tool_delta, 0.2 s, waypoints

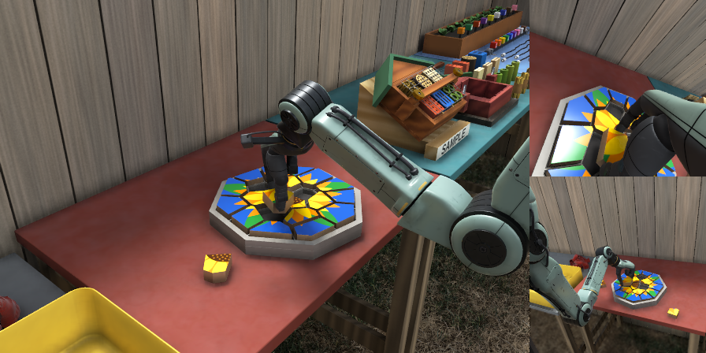R 23 517 902, 0 100 0, -20 0 98, 36, tips 20 17 149, 20 92 150, 8 54 76, -14 52 67. Base. Camera 606, 0 47 88, 100 0 0

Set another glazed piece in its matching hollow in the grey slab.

R511496500500501503485t501519498i502481497m500500500r500500500 B500500500
